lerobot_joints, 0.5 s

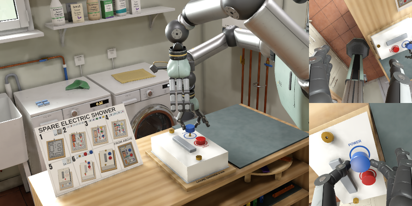R joints 87 69 -102 109 -78 -5 -67, 443 -393 152, -2 -1 -100, -96 -29 3, 39, tips 0 -30 145, 23 80 144, 0 27 146, -23 82 144. L joints 137 3 -116 94 -63 45 -89, 484 -28 439, 0 0 -100, 0 -100 0, 126, tips 0 76 145, 23 -74 147, 0 -74 147, -23 -74 147. Torso joints 912. Base. Camera 482 1117 903, 7 -92 -38, -100 -5 -6
{"right_j1.pos": 86.9, "right_j2.pos": 68.8, "right_j3.pos": -101.6, "right_j4.pos": 108.9, "right_j5.pos": -77.9, "right_j6.pos": -5.5, "right_j7.pos": -67.2, "right_grip.pos": 31, "right_thumb_x.pos": 0.0, "right_thumb_y.pos": -29.5, "right_thumb_z.pos": 144.6, "right_index_x.pos": 23.0, "right_index_y.pos": 80.2, "right_index_z.pos": 144.4, "right_middle_x.pos": 0.0, "right_middle_y.pos": 26.9, "right_middle_z.pos": 146.2, "right_ring_x.pos": -23.0, "right_ring_y.pos": 81.7, "right_ring_z.pos": 143.9, "left_j1.pos": 137.4, "left_j2.pos": 3.2, "left_j3.pos": -115.9, "left_j4.pos": 94.4, "left_j5.pos": -63.3, "left_j6.pos": 45.4, "left_j7.pos": -88.8, "left_grip.pos": 100, "left_thumb_x.pos": 0.0, "left_thumb_y.pos": 75.7, "left_thumb_z.pos": 144.9, "left_index_x.pos": 23.0, "left_index_y.pos": -74.1, "left_index_z.pos": 146.5, "left_middle_x.pos": 0.0, "left_middle_y.pos": -74.1, "left_middle_z.pos": 146.5, "left_ring_x.pos": -23.0, "left_ring_y.pos": -74.1, "left_ring_z.pos": 146.5, "t1.pos": 911.7, "forward.pos": 0.0, "left.pos": 0.0, "turn_left.pos": 0.0}

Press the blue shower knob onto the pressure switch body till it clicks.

{"right_j1.pos": 86.1, "right_j2.pos": 68.4, "right_j3.pos": -101.7, "right_j4.pos": 108.4, "right_j5.pos": -77.0, "right_j6.pos": -5.7, "right_j7.pos": -67.4, "right_grip.pos": 19, "right_thumb_x.pos": 0.0, "right_thumb_y.pos": -8.2, "right_thumb_z.pos": 137.9, "right_index_x.pos": 23.0, "right_index_y.pos": 79.9, "right_index_z.pos": 144.5, "right_middle_x.pos": 0.0, "right_middle_y.pos": -5.2, "right_middle_z.pos": 133.7, "right_ring_x.pos": -23.0, "right_ring_y.pos": 81.6, "right_ring_z.pos": 144.0, "left_j1.pos": 137.5, "left_j2.pos": 3.2, "left_j3.pos": -115.9, "left_j4.pos": 94.3, "left_j5.pos": -63.4, "left_j6.pos": 45.6, "left_j7.pos": -89.0, "left_grip.pos": 100, "left_thumb_x.pos": 0.0, "left_thumb_y.pos": 75.8, "left_thumb_z.pos": 144.9, "left_index_x.pos": 23.0, "left_index_y.pos": -74.1, "left_index_z.pos": 146.5, "left_middle_x.pos": 0.0, "left_middle_y.pos": -74.1, "left_middle_z.pos": 146.5, "left_ring_x.pos": -23.0, "left_ring_y.pos": -74.1, "left_ring_z.pos": 146.5, "t1.pos": 911.4, "forward.pos": 0.0, "left.pos": -0.3, "turn_left.pos": 0.0}
